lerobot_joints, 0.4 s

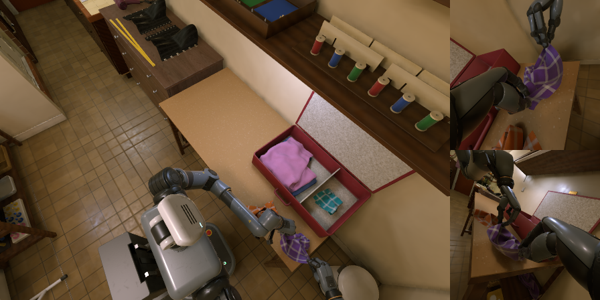R joints 18 80 -57 81 -5 59 65, 485 -323 80, 8 54 -84, 43 74 52, 0, tips 17 41 124, 24 51 125, 6 45 124, -14 43 56. L joints 35 12 -65 101 12 -75 46, 464 -153 68, -2 -1 -100, -83 56 1, 0, tips 17 -40 124, 25 -58 123, 6 -49 125, -14 -43 56. Torso joints 658. Base. Camera 132 -132 1218, 24 40 -88, 86 -51 0
{"right_j1.pos": 18.1, "right_j2.pos": 80.2, "right_j3.pos": -57.2, "right_j4.pos": 80.6, "right_j5.pos": -5.3, "right_j6.pos": 59.1, "right_j7.pos": 65.4, "right_grip.pos": 0, "right_thumb_x.pos": 17.2, "right_thumb_y.pos": 41.2, "right_thumb_z.pos": 124.0, "right_index_x.pos": 23.8, "right_index_y.pos": 50.7, "right_index_z.pos": 125.0, "right_middle_x.pos": 5.6, "right_middle_y.pos": 45.0, "right_middle_z.pos": 123.6, "right_ring_x.pos": -13.5, "right_ring_y.pos": 42.5, "right_ring_z.pos": 56.2, "left_j1.pos": 35.0, "left_j2.pos": 11.6, "left_j3.pos": -64.6, "left_j4.pos": 101.4, "left_j5.pos": 11.7, "left_j6.pos": -74.7, "left_j7.pos": 46.3, "left_grip.pos": 0, "left_thumb_x.pos": 17.0, "left_thumb_y.pos": -40.1, "left_thumb_z.pos": 123.6, "left_index_x.pos": 24.6, "left_index_y.pos": -58.3, "left_index_z.pos": 122.9, "left_middle_x.pos": 5.6, "left_middle_y.pos": -49.0, "left_middle_z.pos": 124.9, "left_ring_x.pos": -13.6, "left_ring_y.pos": -43.3, "left_ring_z.pos": 56.2, "t1.pos": 658.4, "forward.pos": 0.0, "left.pos": 0.0, "turn_left.pos": 0.0}

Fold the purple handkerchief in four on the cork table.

{"right_j1.pos": 14.7, "right_j2.pos": 92.0, "right_j3.pos": -55.0, "right_j4.pos": 94.3, "right_j5.pos": -1.4, "right_j6.pos": 47.5, "right_j7.pos": 76.8, "right_grip.pos": 0, "right_thumb_x.pos": 22.1, "right_thumb_y.pos": 76.9, "right_thumb_z.pos": 105.0, "right_index_x.pos": 21.8, "right_index_y.pos": 30.3, "right_index_z.pos": 115.2, "right_middle_x.pos": 5.6, "right_middle_y.pos": 30.5, "right_middle_z.pos": 113.9, "right_ring_x.pos": -13.4, "right_ring_y.pos": 42.4, "right_ring_z.pos": 56.5, "left_j1.pos": 38.7, "left_j2.pos": 13.4, "left_j3.pos": -65.6, "left_j4.pos": 106.7, "left_j5.pos": 13.7, "left_j6.pos": -80.7, "left_j7.pos": 51.8, "left_grip.pos": 0, "left_thumb_x.pos": 21.7, "left_thumb_y.pos": -74.4, "left_thumb_z.pos": 105.6, "left_index_x.pos": 23.9, "left_index_y.pos": -46.6, "left_index_z.pos": 118.1, "left_middle_x.pos": 5.6, "left_middle_y.pos": -31.2, "left_middle_z.pos": 114.2, "left_ring_x.pos": -13.4, "left_ring_y.pos": -43.4, "left_ring_z.pos": 56.2, "t1.pos": 658.6, "forward.pos": 0.0, "left.pos": 0.0, "turn_left.pos": 0.0}
